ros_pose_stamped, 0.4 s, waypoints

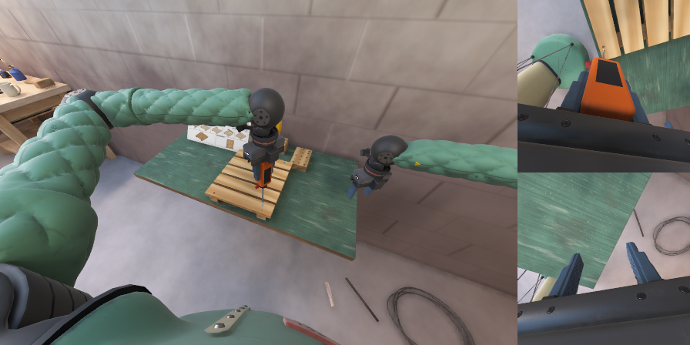R 604 -285 130, 0 0 -100, 39 -92 0, 61. L 517 69 267, 0 0 -100, 73 -68 0, 42. Base. Head 11 45. Camera 142 13 656, 69 13 -72, 18 -98 0
right_pose: {position: {x: 0.6044, y: -0.2853, z: 0.1295}, orientation: {x: -0.980, y: -0.199, z: -0.001, w: 0.001}}
right_gripper: {position: 0.0614}
left_pose: {position: {x: 0.5167, y: 0.0687, z: 0.2669}, orientation: {x: -0.916, y: -0.401, z: -0.001, w: 0.000}}
left_gripper: {position: 0.0418}
base: {forward: 0.0000, left: 0.0000, turn_left: 0.000}
head: {pan: 0.184, tilt: 0.790}

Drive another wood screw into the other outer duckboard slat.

right_pose: {position: {x: 0.6048, y: -0.2856, z: 0.1270}, orientation: {x: -0.980, y: -0.199, z: -0.001, w: 0.002}}
left_pose: {position: {x: 0.5150, y: 0.0700, z: 0.2573}, orientation: {x: -0.916, y: -0.401, z: 0.000, w: 0.001}}
left_gripper: {position: 0.0318}
base: {forward: -0.0001, left: 0.0000, turn_left: 0.000}
head: {pan: 0.183, tilt: 0.790}
